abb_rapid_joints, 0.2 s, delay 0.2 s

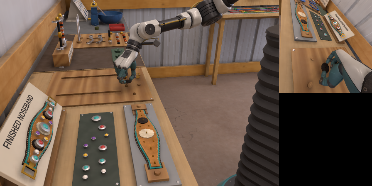R joints 4 51 75 70 -50 -32, 437 -543 31, 3 1 -100, 98 21 3, 18, tips 17 24 106, 17 68 108, 6 45 63, -10 41 57, -22 41 52. Torso joints 435. Base. Camera 1049 259 498, -58 -68 -46, -76 65 0
MoveAbsJ [4.5,50.5,74.9,69.9,-49.9,-32.0], vmax, fine, tool0;
g_MoveTo 17.5;
Set_thumb [17.2,23.9,106.4];
Set_index [17.2,67.8,107.6];
Set_middle [6.3,45.0,63.5];
Set_ring [-9.6,41.4,57.3];
Set_little [-21.9,41.4,51.6];
Set_torso [434.6];
Set_base [0.0,0.0,0.0];

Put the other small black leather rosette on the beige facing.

MoveAbsJ [10.2,37.7,81.2,50.8,-56.2,-22.2], vmax, fine, tool0;
g_MoveTo 2.2;
Set_thumb [16.1,25.9,105.4];
Set_index [18.1,62.0,105.4];
Set_middle [6.3,44.9,62.5];
Set_ring [-10.6,42.3,56.4];
Set_little [-21.6,41.4,51.7];
